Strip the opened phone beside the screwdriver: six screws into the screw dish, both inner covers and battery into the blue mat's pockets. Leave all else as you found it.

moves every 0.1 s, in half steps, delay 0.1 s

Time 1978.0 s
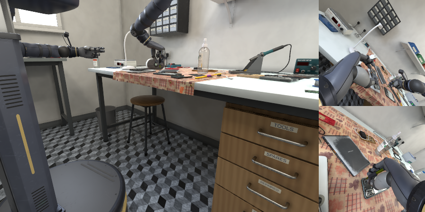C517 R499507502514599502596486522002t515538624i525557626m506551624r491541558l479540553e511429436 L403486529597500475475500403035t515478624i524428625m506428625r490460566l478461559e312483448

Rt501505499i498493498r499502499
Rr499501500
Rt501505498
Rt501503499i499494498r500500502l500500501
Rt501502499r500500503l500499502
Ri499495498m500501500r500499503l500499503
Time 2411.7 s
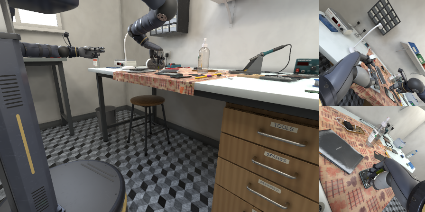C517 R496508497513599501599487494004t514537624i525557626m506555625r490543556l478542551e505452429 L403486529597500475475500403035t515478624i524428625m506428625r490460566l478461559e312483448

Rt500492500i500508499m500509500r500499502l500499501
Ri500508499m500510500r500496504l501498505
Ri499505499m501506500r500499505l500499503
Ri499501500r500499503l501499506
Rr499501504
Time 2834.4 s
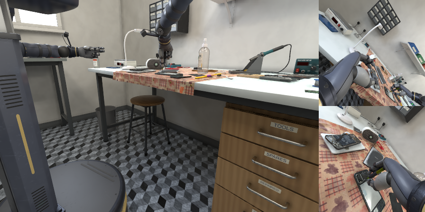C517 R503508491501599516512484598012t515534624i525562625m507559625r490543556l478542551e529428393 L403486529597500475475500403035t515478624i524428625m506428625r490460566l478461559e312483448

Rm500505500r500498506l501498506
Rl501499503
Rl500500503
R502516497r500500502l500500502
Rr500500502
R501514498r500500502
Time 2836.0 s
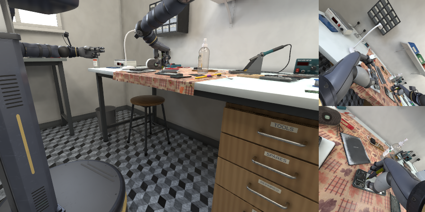C517 R503508491512599510584484552023t514528624i524566625m507566625r490541566l479539559e522442407 L403486529597500475475500403035t515478624i524428625m506428625r490460566l478461559e312483448

R496510502497574501500e451538566
R496510502497562501500e456530553
R496510502497546501500e465522539
R500510500499526502500
R501510498
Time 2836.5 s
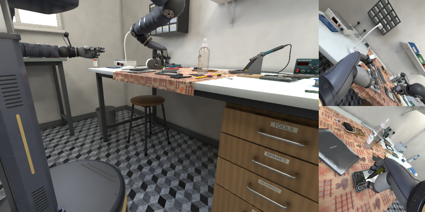C517 R502508492515599502599485500023t514528624i524566625m507566625r490541566l479539559e511450422 L403486529597500476476500403035t515478624i524428625m506428625r490460566l478461559e312483448

hold
R498510499498500499500
hold
hold
hold
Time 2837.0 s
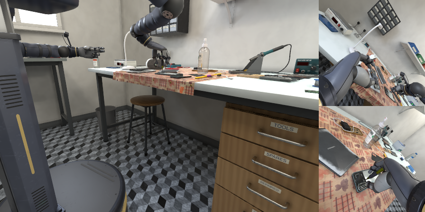C517 R502508492516599502599484498023t514528624i524566625m507566625r490541566l479539559e510451423 L403486529597500475475500403035t515478624i524428625m506428625r490460566l478461559e312483448

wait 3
R501510498
Rt501503500i500496500m500497500
Rm500496500
Rt500503500i500495500m500496500
Rt500503500i500495500m500496500
Ri500495500m500496500
Rt500503500i500495500m500496500
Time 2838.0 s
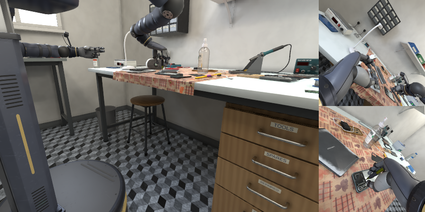C517 R502508492516599502599484498015t515531624i524560625m507562625r490541566l479539559e510451423 L403486529597500475475500403035t515478624i524428625m506428625r490460566l478461559e312483448

Rt500503500m500496500
Ri499500500
Rt500503500m500498500
Rt500503500m499500500
Ri500496499m499498499
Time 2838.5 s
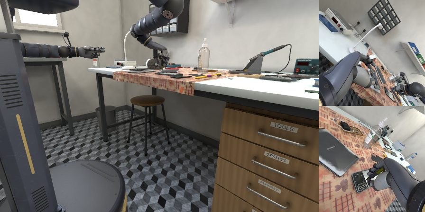C517 R502508492516599502599484498008t515535624i524558626m507557625r490541566l479539559e510451423 L403486529597500475475500403035t515478624i524428625m506428625r490460566l478461559e312483448

Rt501508497i499492497m499495497r500500498l500500498
Rt501515494i498489496m500492496r500500497
Rt501516494m500492497l501500497
Rr500500497
R499512497i498490496r500500497l501501498
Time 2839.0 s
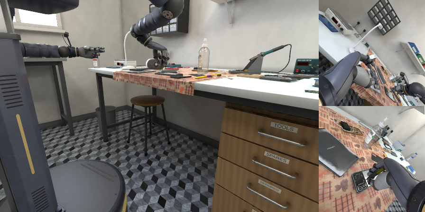C517 R502508492516599502599484498003t515537623i524557625m506555624r490541563l479539557e510451423 L403486529597500475475500403035t515478624i524428625m506428625r490460566l478461559e312483448

R499516497499498502500l500500498
R499516497499494502500m500494497r500500497l500500498
R500516496499492502500
R500516496499488502500r500501497l500501498
R500516496497482501500
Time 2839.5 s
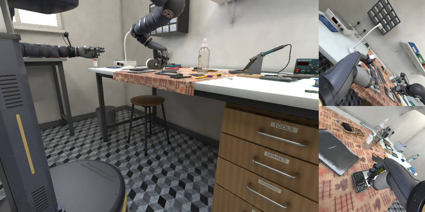C517 R502508492516599503599484502003t515537624i524557625m507555624r490541559l479540554e511451422 L403486529597500475475500403035t515478624i524428625m506428625r490460566l478461559e312483448

R500516496496478502500
R499516494498476503500r500501498l500501498
R499516494499474502500
R499516494497470501500
R502516494497468501500e522484474
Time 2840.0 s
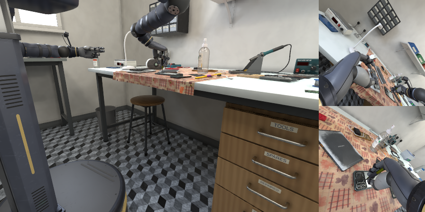C517 R502508491515599506596484524003t515537623i524557625m507555624r490542556l478541551e515449417 L403486529597500475475500403035t515478624i524428625m506428625r490460566l478461559e312483448

R502516494497466501500
R502516494496464502500
R502516494496464502500
R500516493499466502500
R500516493499466502500
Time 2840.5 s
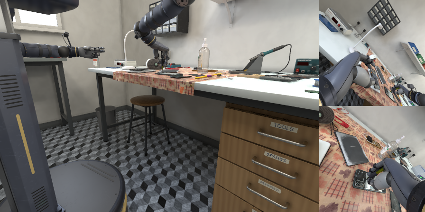C517 R503508491513599510583483553003t515537624i524557625m507555624r490542556l478542551e520444410 L403486529597500475475500403035t515478624i524428625m506428625r490460566l478461559e312483448

R502516494496466502500
R502516494496466502500e516478472
R502516494497464501500
R502516494497464501500
R502516494497466501500
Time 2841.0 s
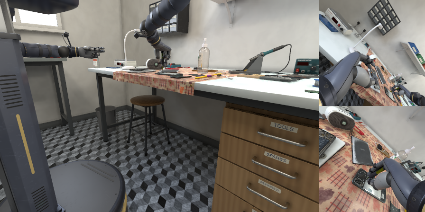C517 R503508491509599514562483577003t515537623i524557625m507555624r490542556l478542551e525439401 L403486529597500475475500403035t515478624i524428625m506428625r490460566l478461559e312483448

R502516494497466501500
R502516494496466502500
R503516495496466502500
R503516495497466501500
R502516494497468501500
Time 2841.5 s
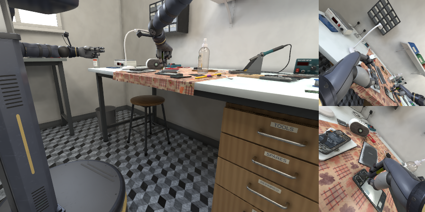C517 R503508491505599516534484592003t515538623i524557625m507555624r490542556l478542551e527434395 L403486529597500475475500403035t515478624i524428625m506428625r490460566l478461559e312483448

R503516495497472501500
R502516497497476501500e504482500
R500516496497478501500
R503516495496482502500
R503516495496486502500
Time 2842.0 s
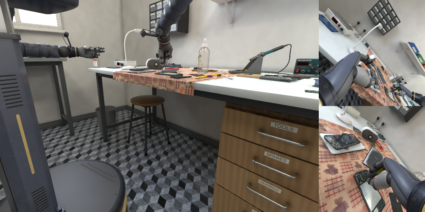C517 R503508491501599516511483598003t515538623i524557625m507555624r490542556l478542551e529429393 L403486529597500475475500403035t515478624i524428625m506428625r490460566l478461559e312483448

R500516496497488501500
Rt501515494i498489496m499495498r500501500
hold
hold
hold
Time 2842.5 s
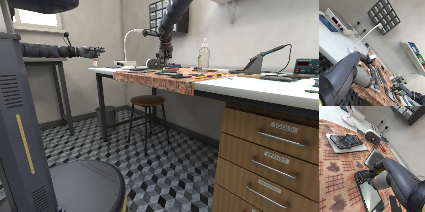C517 R503508491500599516505484599003t515538623i524557625m506555625r490543556l478542551e529427393 L403486529597500475475500403035t515478624i524428625m506428625r490460566l478461559e312483448

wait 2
Rt501510497i498493498m500496499
Rt500502500i500498500m500499500
Rt500499500i500501500m500501500
Rt500498500i500502500m500503500
Rt500497499i500504499m500504499
Rt500495500i500506500m500507500r500500501l500500501
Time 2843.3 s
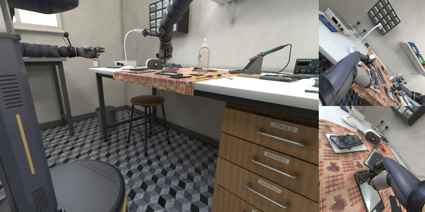C517 R503508491500599516505484599006t515536624i525558626m506557625r490543556l478542551e529427393 L403486529597500475475500403035t515478624i524428625m506428625r490460566l478461559e312483448

Rt500493500i500507499m500509500r500500503l500499504
Rt500495501i499505500m500506501r500499504l500499503
Rt500496501r500498507l501498505
Rl501500503
Rr499500503l500500503
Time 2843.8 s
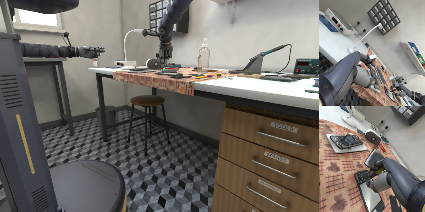C517 R503508491500599516505484599022t514529624i524566625m506566625r490542560l478540555e529427393 L403486529597500475475500403035t515478624i524428625m506428625r490460566l478461559e312483448

R502514497r500500502l500500502
R502512497497506501500r500500502
R501510498497522501500
R498510499498542499500r500499501l501500501
R496510500500560500500e487544516
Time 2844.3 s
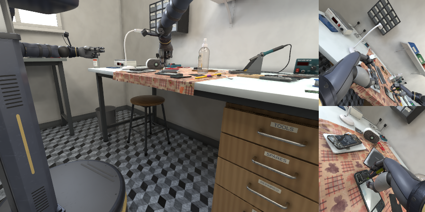C517 R503508491500599516512484598023t514528624i524566625m506566625r490541565l478540558e529428393 L403486529597500475475500403035t515478624i524428625m506428625r490460566l478461559e312483448

R496510500499574502500e482546536
R496510500497580501500l500499501e476548551
R496510500498580499500e471548564
R496510502498580499500e463548572
R496510502498580499500e457546574
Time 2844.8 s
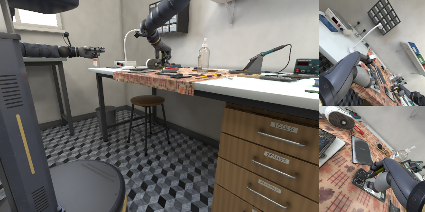C517 R503508491510599512570484569023t514528624i524566625m506566625r490540566l479539559e524440403 L403486529597500475475500403035t515478624i524428625m506428625r490460566l478461559e312483448

R496510502498580499500e451544573
R496510502497574501500e449538567
R496510502497560501500e456528553
R499510502498544499500
R500510500498524499500
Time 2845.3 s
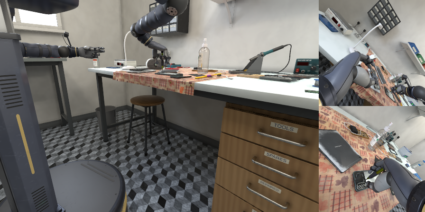C517 R502508492515599503598485509023t514528624i524566625m506566625r490540566l479539560e512450421 L403486529597500475475500403035t515478624i524428625m506428625r490460566l478461559e312483448

hold
R499510497499500502500
hold
hold
hold
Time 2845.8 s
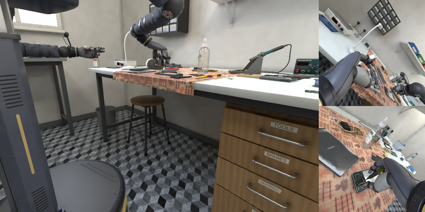C517 R502508492516599502599484499023t514528624i524566625m506566625r490540566l479539560e510451423 L403486529597500475475500403035t515478624i524428625m506428625r490460566l478461559e312483448

hold
hold
Rt501505500i500496500m500495500
hold
Rt500505500i500495500m500495500
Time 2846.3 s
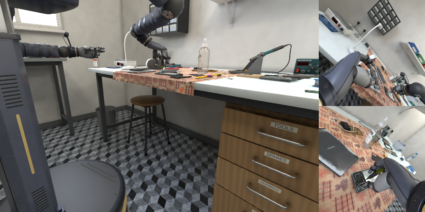C517 R502508492516599502599484499022t515529624i524565625m506565625r490540566l479539560e510451423 L403486529597500475475500403035t515478624i524428625m506428625r490460566l478461559e312483448

Rt500505500i500495500m500495500
Rt500504500i500495500m500495500
Rt500505500i500495500
Rt500503499i500499499m500499499
Rt501509497i499496498m500496498r500501498l500501498
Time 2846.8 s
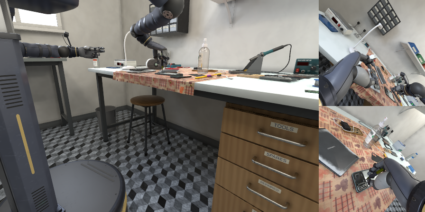C517 R502508492516599502599484499007t515536625i524559626m506557626r490540566l479539560e510451423 L403486529597500475475500403035t515478624i524428625m506428625r490460566l478461559e312483448

Rt502515494i498493497m500493496r500500497l501500497
Rt502516493i498492497m500493496r500500497l501501497
R501512498t502516494i498491497m500493497r500500497l501501497
R501514498r500500497
R499516497499498502500r500500497l500500498
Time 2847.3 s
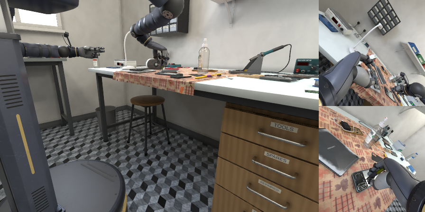C517 R502508492516599502599484499004t515538623i524558625m506555624r490540562l479540556e510451423 L403486529597500475475500403035t515478624i524428625m506428625r490460566l478461559e312483448

R499516497499494502500r500500497l500500498
R500516496497488501500
R500516496497484501500r500501497l500501498
R500516496499482502500
R500516496499478502500
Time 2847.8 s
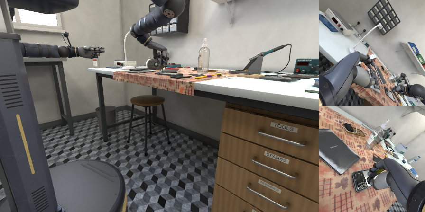C517 R502508491516599503599484506003t516538624i524558625m506555625r490540558l479540553e511451421 L403486529597500475475500403035t515478624i524428625m506428625r490460566l478461559e312483448

R500516496497474501500t501516494r499501499l500501499
R502516494497472501500
R503516495499470502500e522486474
R502516494499466502500r500501499l500500499
R502516494496464502500
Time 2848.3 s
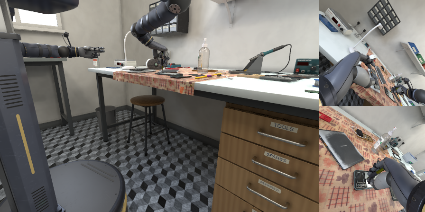C517 R502508491515599507594484529003t516538624i524558625m506555624r490542557l478542552e516447415 L403486529597500475475500403035t515478624i524428625m506428625r490460566l478461559e312483448

R502516494496466502500
R502516494497466501500
R502516494497464501500
R502516494497464501500e517480470
R503516495499466502500
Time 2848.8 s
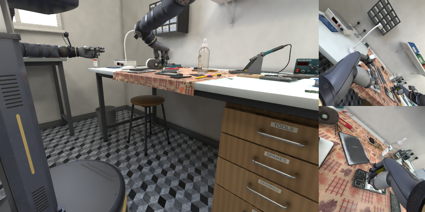C517 R502508491512599511580484558003t516538624i524558625m506555625r490542556l478542551e522443407 L403486529597500475475500403035t515478624i524428625m506428625r490460566l478461559e312483448

R503516495499466502500
R502516494497466501500
R502516497497466501500
R502516497496466502500
R503516495496464502500
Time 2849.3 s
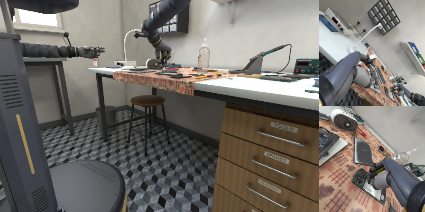C517 R503508491509599515557483580003t516538624i524558625m506555625r490542556l478542551e526438399 L403486529597500475475500403035t515478624i524428625m506428625r490460566l478461559e312483448

R503516495497464501500t500515494r500501500
R502516497499466502500
R502516497499468502500e506480490
R502516497497470501500
R502516497497474501500
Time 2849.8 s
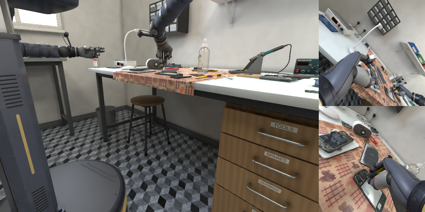C517 R503508491503599516529483594003t516538624i524558625m506555625r490543556l478542551e528432393 L403486529597500475475500403035t515478624i524428625m506428625r490460566l478461559e312483448

R502516497497478501500
R502516497497480501500
R502516497497482501500
R502516497497486501500
R502516497499492502500
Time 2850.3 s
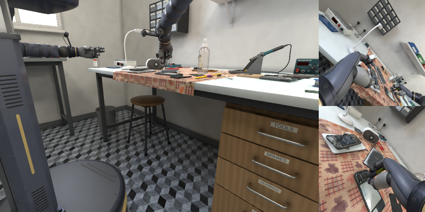C517 R503508491501599516508484598003t516538624i524558625m506555624r490543556l478542551e529428393 L403486529597500475475500403035t515478624i524428625m506428625r490460566l478461559e312483448

hold
R500516496
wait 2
Rt500508498i499495499m500497499
Rt500501500i500500501m500499500
Rt500499500i500502500m500502500
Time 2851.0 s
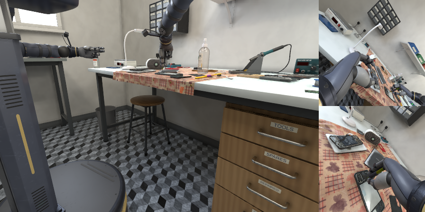C517 R503508491500599517505483598004t515538624i524558625m506555625r490543556l478542551e529427393 L403486529597500475475500403035t515478624i524428625m506428625r490460566l478461559e312483448

Rt500497500i500503500m500503500
Rt500496500i500504499m500504500
Rt500493500i500506500m500509500r500499502l500499501
Ri500504500m500509500r500500504l501497503
Rm500506500r500497505l501498505
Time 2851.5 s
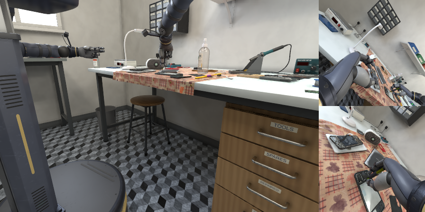C517 R503508491499599517505483598017t515531624i524564625m506562625r490543557l478541551e529427393 L403486529597500475475500403035t515478624i524428625m506428625r490460566l478461559e312483448

Rt500498500i500501500r500498506
Rl500500502
R502514497r500500504l500501503
R502512497r500500502
R499512497496510500500r500500502l500500502
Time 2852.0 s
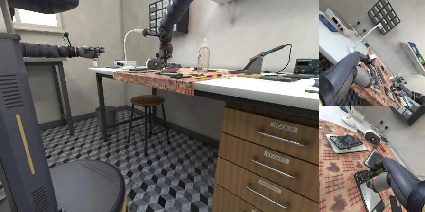C517 R503508491499599517505483598022t515529624i524566625m506566625r490540564l478540557e529427393 L403486529597500475475500403035t515478624i524428625m506428625r490460566l478461559e312483448

R498510499497528501500l500500501
R497510498497548501500
R497510498497566501500l501500501e486544522
R496510500500576500500e480548542
R496510502500578500500e476546556
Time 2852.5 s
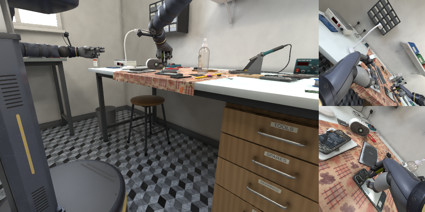C517 R503508490505599515544485588022t515529624i524566625m506566625r490540566l479540559e527434395 L403486529597500475475500403035t515478624i524428625m506428625r490460566l478461559e312483448

R496510502498580499500l500499501e468546568
R497510501498580499500e461548572
R494510501497580501500e455544573
R496510502497580501500e450542575
R496510502498572499500e452536564
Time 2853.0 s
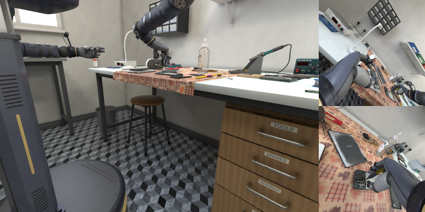C517 R503508491513599508593485534022t515529624i524566625m506566625r490540566l479539560e519445412 L403486529597500475475500403035t515478624i524428625m506428625r490460566l478461559e312483448

R496510502498556499500
R499510502497536501500
R501510498497516501500
hold
hold
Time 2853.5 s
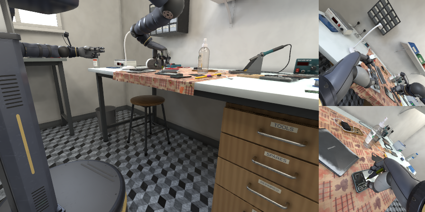C517 R502508492516599502599484499022t515529624i524566625m506566625r490540566l479539560e510451423 L403486529597500475475500403035t515478624i524428625m506428625r490460566l478461559e312483448

hold
hold
hold
hold
hold
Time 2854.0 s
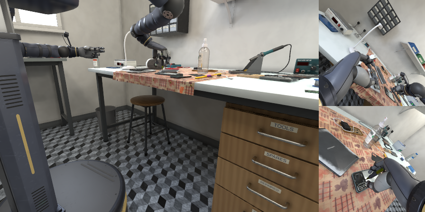C517 R502508492516599502599484499022t515529624i524566625m506566625r490540566l479539560e510451423 L403486529597500475475500403035t515478624i524428625m506428625r490460566l478461559e312483448

hold
hold
hold
hold
hold
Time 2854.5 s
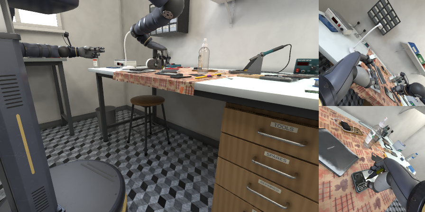C517 R502508492516599502599484499022t515529624i524566625m506566625r490540566l479539560e510451423 L403486529597500475475500403035t515478624i524428625m506428625r490460566l478461559e312483448

hold
hold
hold
hold
R498510499
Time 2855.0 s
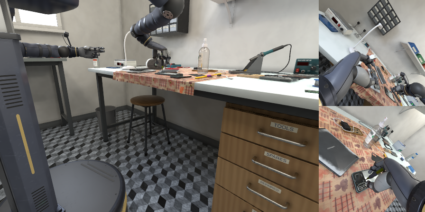C517 R502508492516599502599484499022t515529624i524566625m506566625r490540566l479539560e510451423 L403486529597500475475500403035t515478624i524428625m506428625r490460566l478461559e312483448

R497510501t500503500i500495500m500497500
Rt500504500m500496500
Ri500494500
Rt499503501i500494500m500496501
Rt499503501i500495500m500496501
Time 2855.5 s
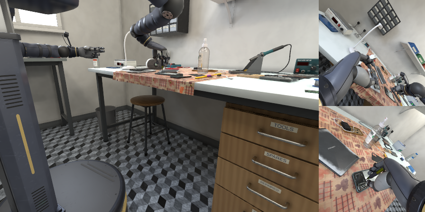C517 R502508492516599502599484499014t516532624i524560626m506562625r490540566l479539560e510451423 L403486529597500475475500403035t515478624i524428625m506428625r490460566l478461559e312483448

Rt500504500m500495500
R499510497499500502500t500502499m500499499
Rt501507497i499495498m500498498r500500499l500501499
Rt501512495i498492497m500495497r500500497l501500497
R499512497t502517494i498490496m499493497
R499516497t502515494i498490496r500500497l501501497
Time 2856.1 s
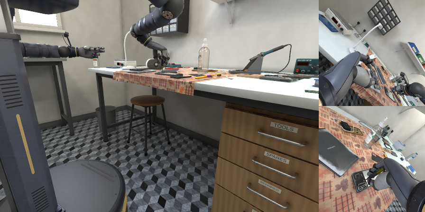C517 R502508492516599502599484499005t515537623i524557626m506558624r490540565l479539559e510451423 L403486529597500475475500403035t515478624i524428625m506428625r490460566l478461559e312483448

R500516496499496502500t502515495i498489496r500500497l501500497
R500516496497492501500
R500516496497486501500r500500497l500500498
R500516496499482502500r500500497l500500498
R503516495499480502500
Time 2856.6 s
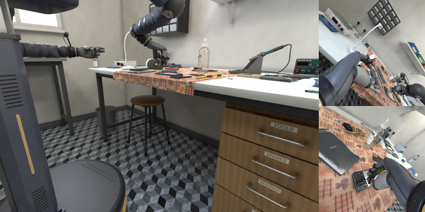C517 R502508492516599503599484504003t515539623i525557626m505556624r490540560l479539555e511451422 L403486529597500475475500403035t515478624i524428625m506428625r490460566l478461559e312483448

R503516495497478501500r500501498l500501498
R503516495497474501500
R502516494497470501500e521486475
R503516492497466501500i497491496r499501499l500501499
R503516495497466501500
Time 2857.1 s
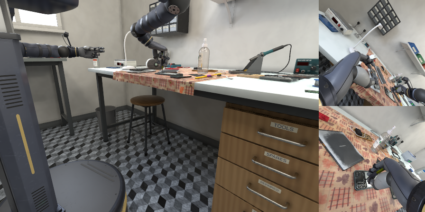C517 R502508491515599507595484527002t517539623i525556625m505555623r491541558l479540552e516448416 L403486529597500475475500403035t515478624i524428625m506428625r490460566l478461559e312483448

R503516495497466501500
R504516493497466501500i498490496r500501499l500501499
R504516493497466501500
R503516495497464501500
R503516495499464502500t498514494r500501499e518478469
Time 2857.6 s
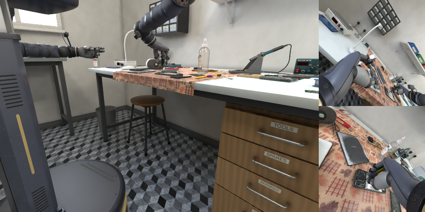C517 R502508491513599511582484555002t518539623i524557625m505554623r490542556l478542551e521444408 L403486529597500475475500403035t515478624i524428625m506428625r490460566l478461559e312483448

R503516495499466502500e517478470
R503514495497466501500
R503514495497466501500
R505516496497464501500
R505514496497464501500
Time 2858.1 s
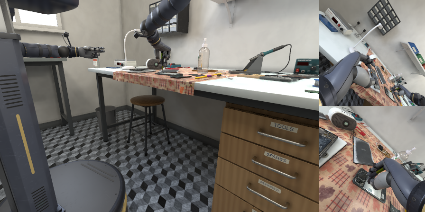C517 R502508491509599514560484578001t517539623i524557625m505554623r490543555l478542550e525438400 L403486529597500475475500403035t515478624i524428625m506428625r490460566l478461559e312483448

R505514496497466501500
R504516498499466502500
R504516498499468502500
R504514498497468501500t497514495m501498499
R504514498497472501500e506480494
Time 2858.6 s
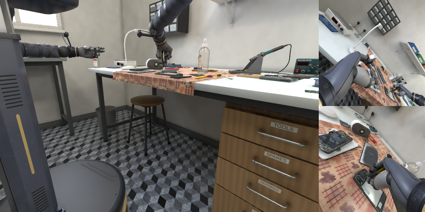C517 R503508491504599516532484593001t517539623i524557625m505554623r490543555l478542550e528434394 L403486529597500475475500403035t515478624i524428625m506428625r490460566l478461559e312483448

R504516498499474502500e505482496
R502516497499478502500e503484502
R502516497498482499500e502490504
R501516498498486499500
R501514498497488501500
